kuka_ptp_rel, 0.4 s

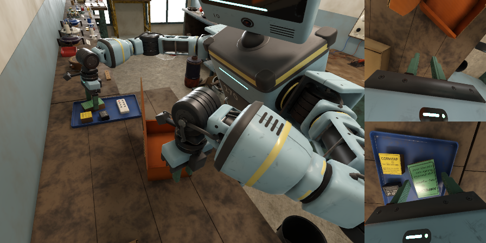R joints 113 43 -84 66 84 -81 7, 658 -363 38, 13 4 -99, 26 -97 0, 79. L joints 131 53 -88 113 101 -93 -19, 472 232 163, 2 -7 -100, -99 -17 -1, 30. Torso joints 354. Base. Camera 622 481 574, -37 -68 -64, -90 42 7

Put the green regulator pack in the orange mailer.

R: PTP_REL {A1 -1.48, A2 -0.54, A3 0.01, A4 -0.95, A5 -0.54, A6 1.41, A7 -0.37}
L: PTP_REL {A1 -0.03, A2 -0.03, A3 -0.02, A4 -0.08, A5 -0.01, A6 0.01, A7 -0.05}
